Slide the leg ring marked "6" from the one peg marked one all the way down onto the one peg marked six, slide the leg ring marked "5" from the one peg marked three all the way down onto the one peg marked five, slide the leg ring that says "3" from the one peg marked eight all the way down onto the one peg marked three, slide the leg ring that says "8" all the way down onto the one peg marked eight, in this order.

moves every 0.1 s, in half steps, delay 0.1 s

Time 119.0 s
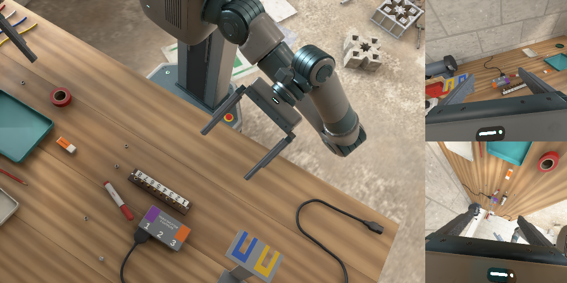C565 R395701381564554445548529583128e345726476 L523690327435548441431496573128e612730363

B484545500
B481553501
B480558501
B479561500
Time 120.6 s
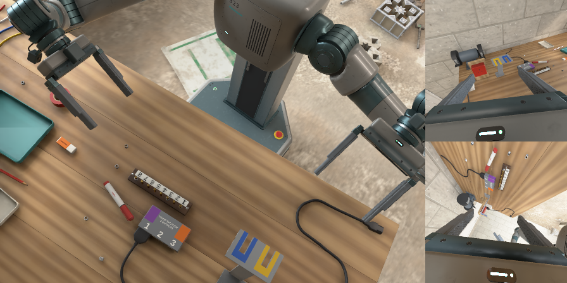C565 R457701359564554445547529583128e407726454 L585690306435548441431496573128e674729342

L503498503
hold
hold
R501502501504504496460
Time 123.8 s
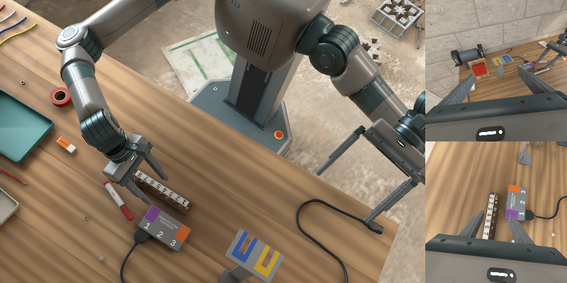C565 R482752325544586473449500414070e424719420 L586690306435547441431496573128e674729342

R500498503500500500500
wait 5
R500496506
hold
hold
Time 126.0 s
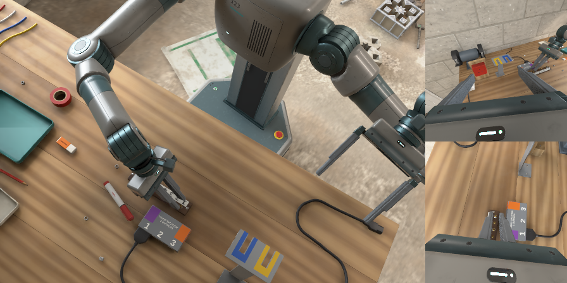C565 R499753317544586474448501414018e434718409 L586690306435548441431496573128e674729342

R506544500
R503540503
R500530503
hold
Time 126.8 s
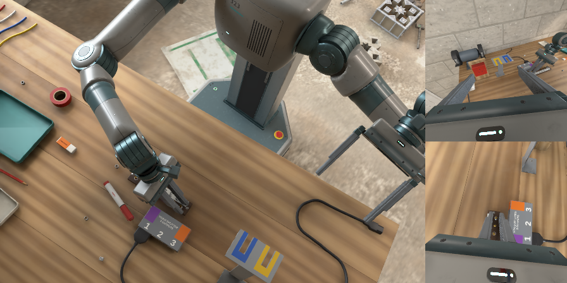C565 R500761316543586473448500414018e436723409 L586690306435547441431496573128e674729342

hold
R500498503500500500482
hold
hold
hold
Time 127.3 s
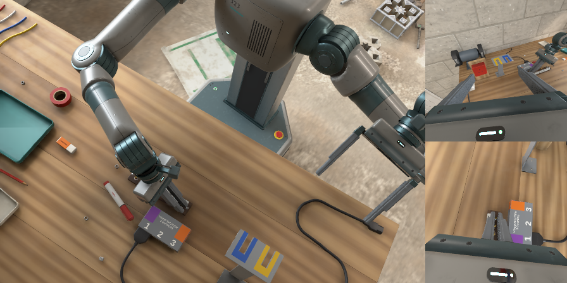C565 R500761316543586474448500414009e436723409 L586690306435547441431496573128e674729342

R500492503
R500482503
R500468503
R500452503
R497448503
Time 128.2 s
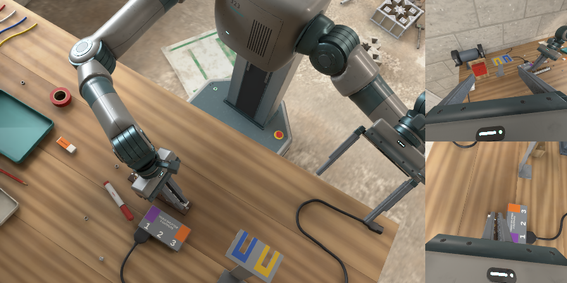C565 R499752317543586474448500414009e434717409 L586690306435547441431496573128e674729342

R423496550
R407498560
R403498564
R413500557
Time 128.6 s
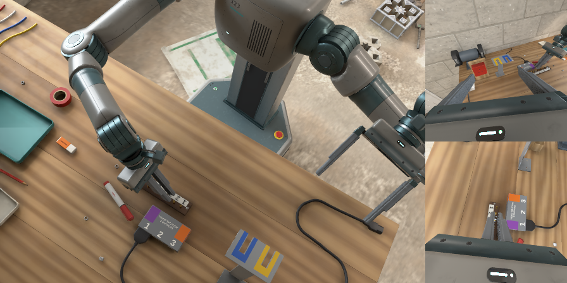C565 R487752324543586473448500415009e425718419 L585690306435547441431496573128e674729342

R430506546
R453510532
R474514519
R487512510
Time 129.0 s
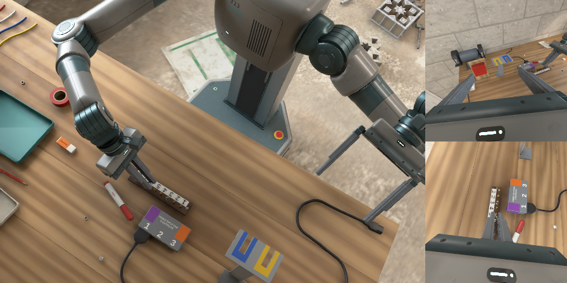C565 R476753331544586473448500414009e420720426 L586690306435547441431496573128e674730342

hold
hold
hold
hold
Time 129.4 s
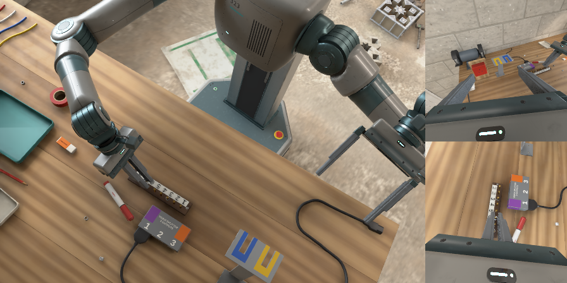C565 R475755331544586474448500414009e420720426 L586690306435547441431496573128e674730342

R500500503
R503504503
R504506501
R506506500
R507504499
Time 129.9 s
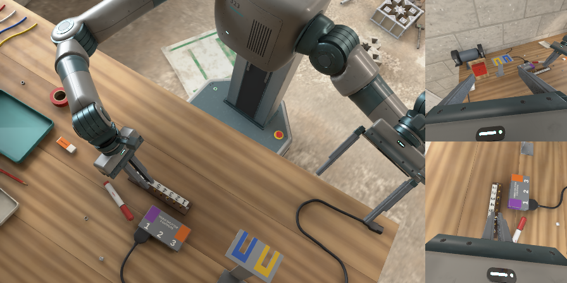C565 R476756331543586474448500414009e420721426 L586690306435547441431496573128e674729342

R507504499
R507504499
R507506499
hold
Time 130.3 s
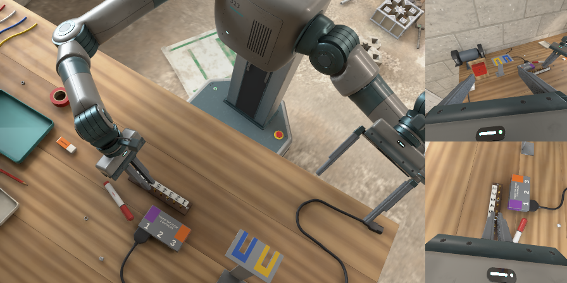C565 R477756330543586474448500414009e420721426 L586690306435547441431496573128e674729342

hold
R500496503
hold
hold
hold
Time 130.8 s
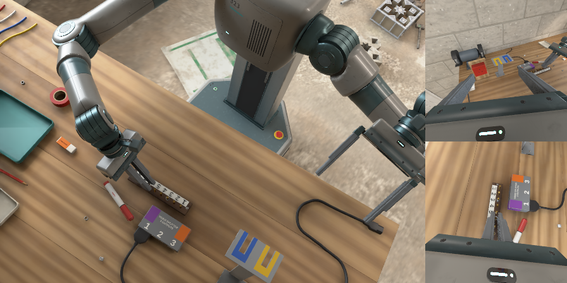C565 R477757330543586474448500414009e421721425 L586690306435547441431496573128e674730342

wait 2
R499500504
R499506504
R497510506
R499512504
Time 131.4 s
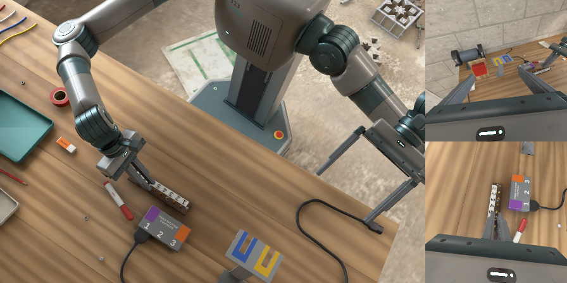C565 R477757330544586474448500414009e420722426 L586690306435547441431496573128e674729342

R499512504
R500512503
R500514503
R500514503
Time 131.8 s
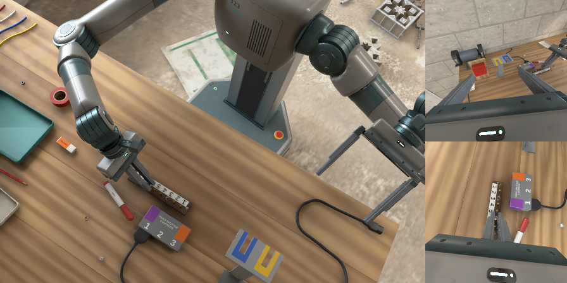C565 R477760331544586473448500414009e420723426 L586690306435547441431496573128e674729342

R500510503
R500506503
hold
hold
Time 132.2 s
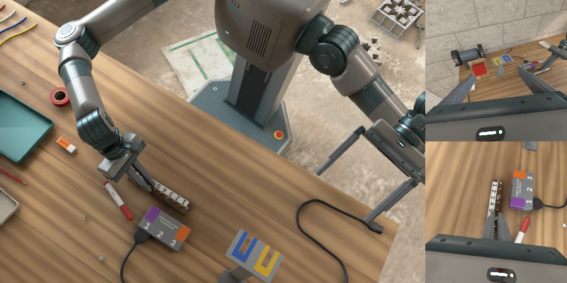C565 R477761331543586474448500414009e421724426 L586690306435547441431496573128e674729342

hold
R500498503500500500510
R500498503500500500509
hold
hold
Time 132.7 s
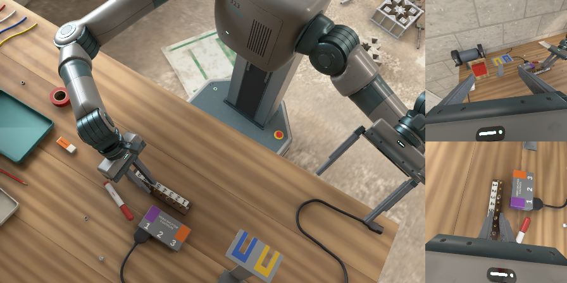C565 R477761331543586474448500414018e421724426 L586690306435547441431496573128e674729342

R500496503
R500488503
R501478501
R507466499
R517462492
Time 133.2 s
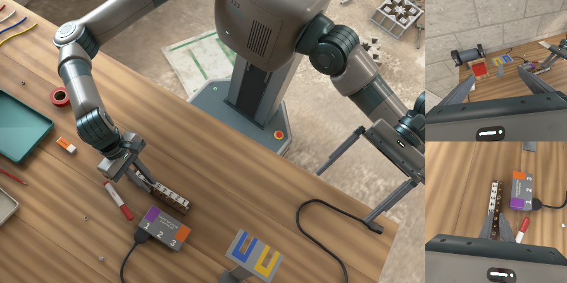C565 R477760331544586474448500414018e420724426 L586690306435547441431496573128e674729342

R536468479
R553482468
R563492464
R563496464501502501500
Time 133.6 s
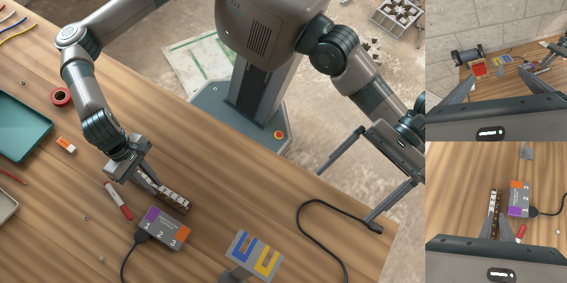C565 R483755327544586474448500414018e423721422 L586690306435547441431496572128e674729342

R548500472
R531506483
R516518493
R507528499
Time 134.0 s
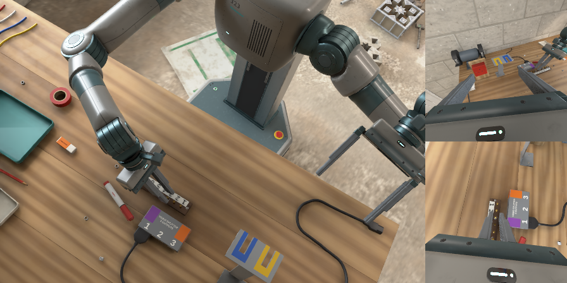C565 R491756322543587474448500415018e429720415 L586690306435547441431496573128e674729342

R501530501
R500526503
hold
hold
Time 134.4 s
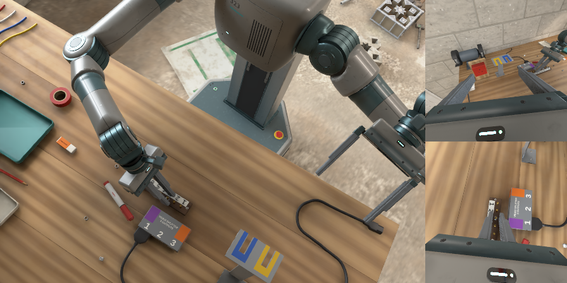C565 R491761322543587474448500415018e429722415 L586690306435547441431496573128e674729342

hold
hold
R500498503500500500482
hold
hold
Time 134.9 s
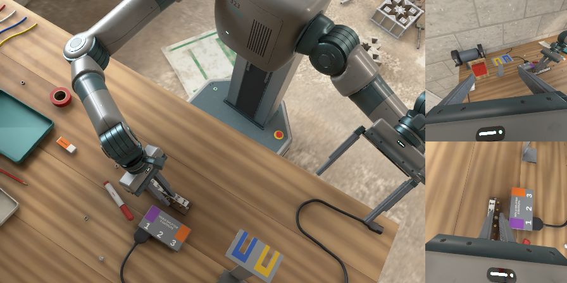C565 R491761322543587474448500415009e429723416 L586690306435547441431496573128e674729342

hold
R501496501
R500488503
R500476503
R500460503
R500448503
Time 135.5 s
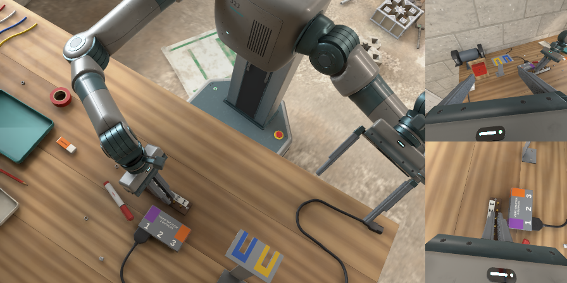C565 R491759322543587474448500415009e429721415 L586690306435547441431496573128e674729342

R500452503
R494464506
R484482513
R471490519
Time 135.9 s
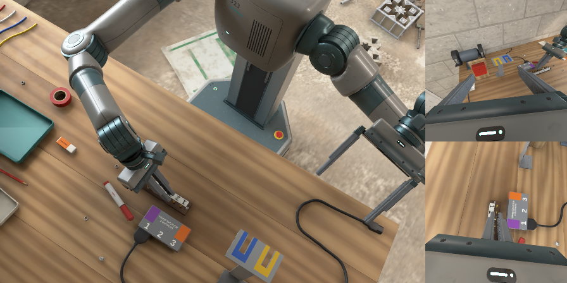C565 R491753322543587474448500415009e428718415 L586690306435547441431496573128e674729342

R459496526499498499500
R450498532
R451502530
R461506526
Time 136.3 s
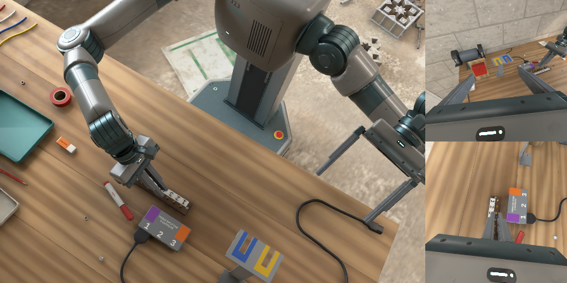C565 R485752325543586474448500415009e425718419 L586690306435547441431496573128e674729342

R477512519
R489514511
R494512506
hold
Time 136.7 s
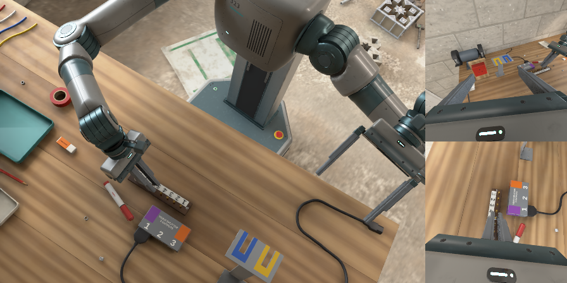C565 R480754328543586474448500414009e422720423 L586690306435547441431496573128e674729342

hold
R500498503
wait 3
R501500501
R506504500
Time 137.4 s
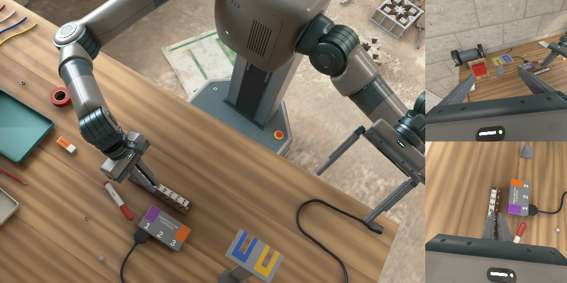C565 R480755328543586474448500414009e422720423 L586690306435547441431496573128e674729342

R507506499
R507506499
R506504500
R506504500
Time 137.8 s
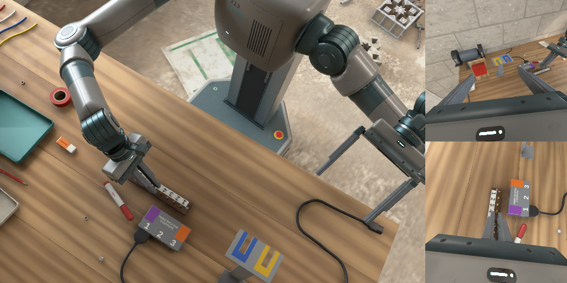C565 R481756328543586474448500414009e423721422 L586690306435547441431496573128e674729342

R506504500
R504504499
R503502500
R500498503
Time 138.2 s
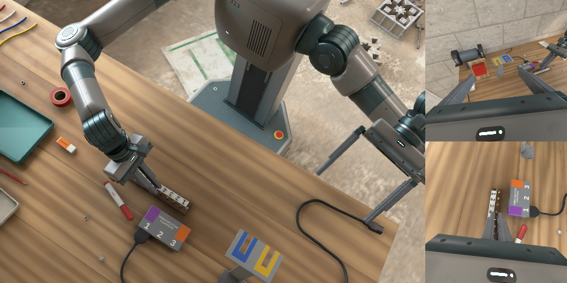C565 R482757327543586474448500414009e423721422 L585690306435547441431496573128e674729342

hold
hold
hold
hold
hold
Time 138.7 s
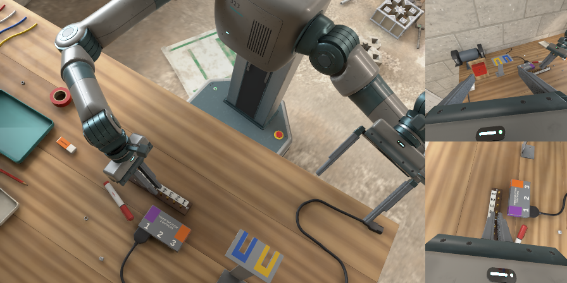C565 R482757328543586474448500414009e423721422 L586690306435547441431496573128e674729342

R500500503
R499504504
R499508504
R499512504
R497514503
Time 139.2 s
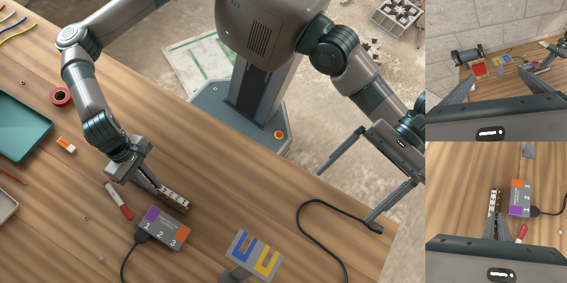C565 R481758328543586474448500414009e423721422 L586690306435547441431496573128e674729342

R497514503
R500512503
R500512503
R500510503
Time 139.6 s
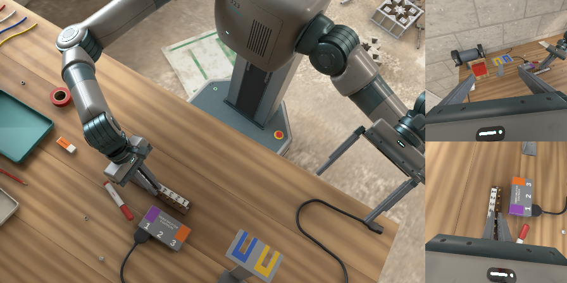C565 R481760328543586474448500414009e423723423 L586690306435547441431496573128e674729342

R500506503
hold
hold
hold
R500498503500500500510
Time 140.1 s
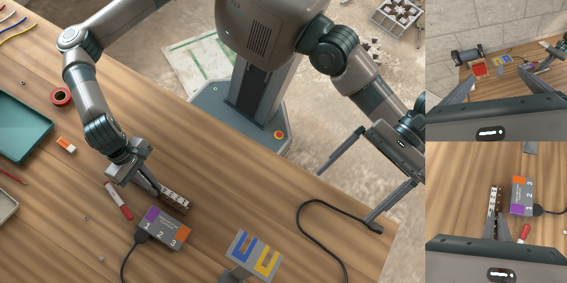C565 R481761328543586474448500414009e423723423 L586690306435547441431496573128e674729342

R500498503500500500509
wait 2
R500494503
R500484503
R496474504
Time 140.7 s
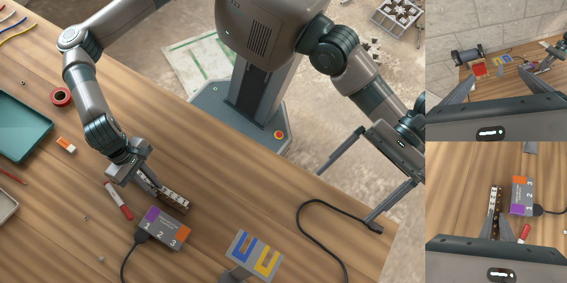C565 R481761328543586474448500414018e423723423 L586690306435547441431496573128e674729342

R489464508
R476464518
R456474529500500503500
R443484539
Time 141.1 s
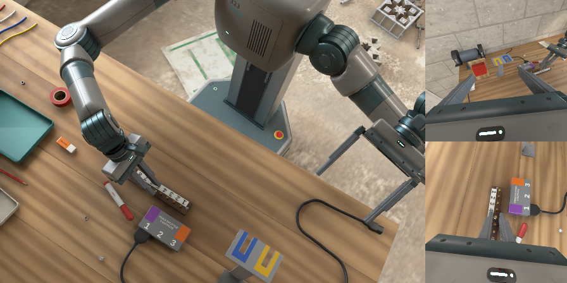C565 R480757329543586474448500414018e422721423 L586690306435547441431496573128e674729342

R437494542
R444498537501500501500
R459504529
R476512518
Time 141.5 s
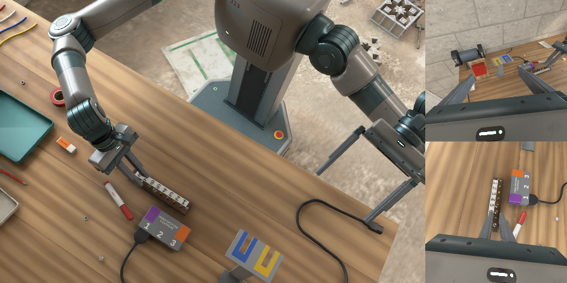C565 R470755335542587474448500415018e416720431 L585690306435547441431496573128e674730342

R487524510
R496530504
R497530503
R500522503
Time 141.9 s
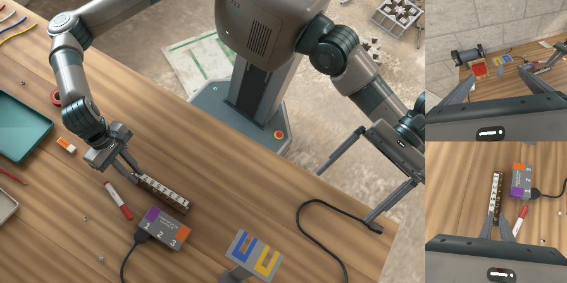C565 R467759336542587475448500414018e416722432 L586690306435547441431496573128e674730342

hold
hold
hold
hold
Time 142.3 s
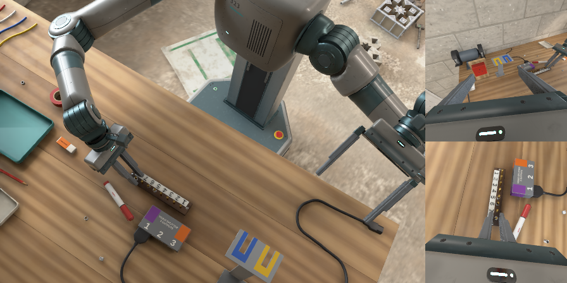C565 R467761336542587475448500415018e416723433 L586690306435547441431496573128e674730342

R500498503500500500482
hold
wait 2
R500494503
R500484503
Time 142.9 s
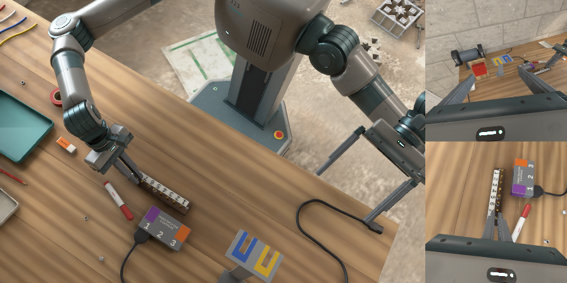C565 R467761336542587475448500415009e416723433 L586690306435547441431496573128e674730342

R500470503
R500454503
R500448503
R501458501
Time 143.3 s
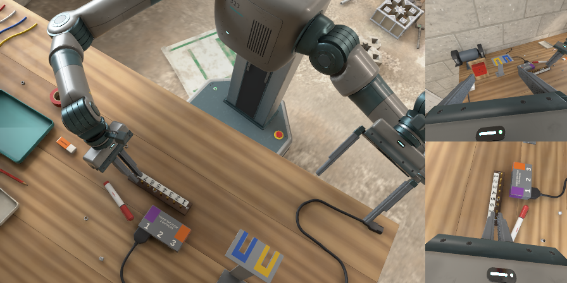C565 R467756336542587475448500415009e416720432 L586690306435547441431496573128e674730342

R510472496
R524484488
R544492477
R566496461
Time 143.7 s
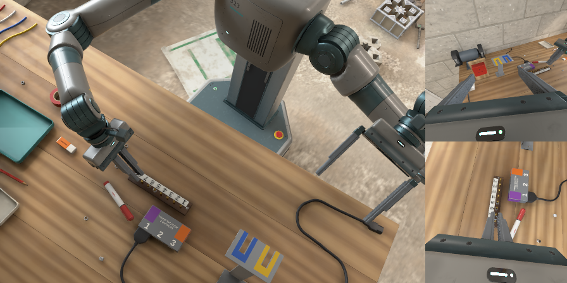C565 R471752334542587475448500414009e417718429 L585690306435547441431496573128e674730342

R580498453
R587498449
R580500453
R564502463
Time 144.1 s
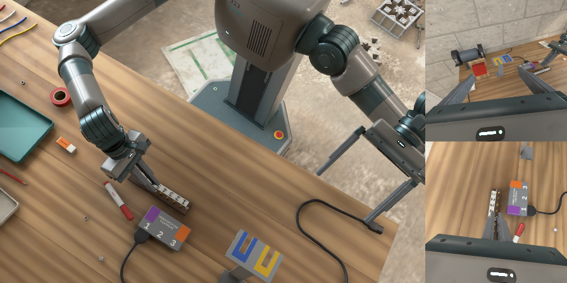C565 R484752326542587475448501414009e425717419 L586690306435548441431496572128e674729342

R544508477
R524512488
R510514496
hold
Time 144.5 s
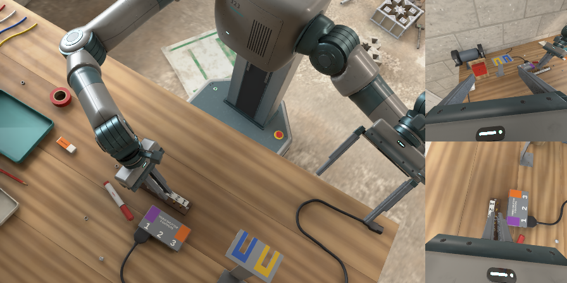C565 R489754323542587475448500415009e428717415 L586690306435547441431496573128e674729342

hold
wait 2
R503500503
R504502501
R506504500
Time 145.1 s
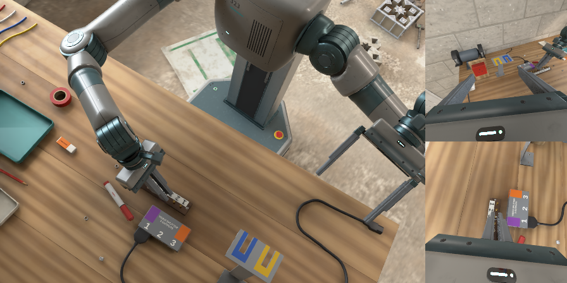C565 R489755323542587475448500415009e428718415 L586690306435547441431496573128e674729342

R506504500
R506504500
R506504500
R507504499
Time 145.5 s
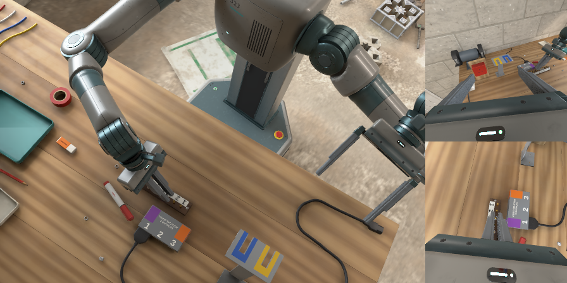C565 R490756322542587475448500414009e429719415 L586690306435547441431496573128e674729342

R506504497
R504504499
hold
R499498504
